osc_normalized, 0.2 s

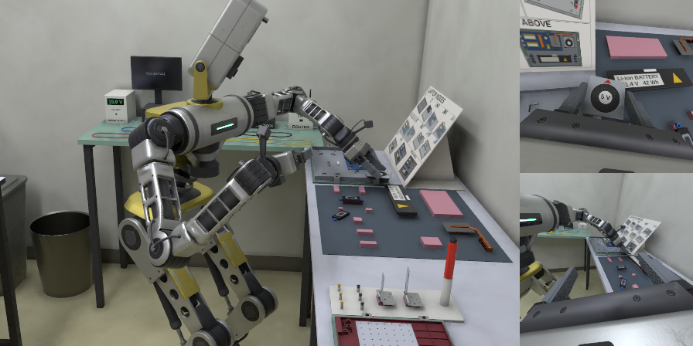R 367 -81 1009, -22 97 -8, 90 23 36, 110. L 417 407 856, 75 19 -63, 24 -97 0, 67. Base. Camera 1055 -1197 1415, -54 78 -32, 82 57 2

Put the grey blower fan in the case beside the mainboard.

[0.000, 0.000, 0.000, 0.000, 0.000, 0.000, -1.00, -0.155, 0.206, -0.002, -0.004, -0.008, 0.197, -0.14, 0.000, 0.000, 0.000]
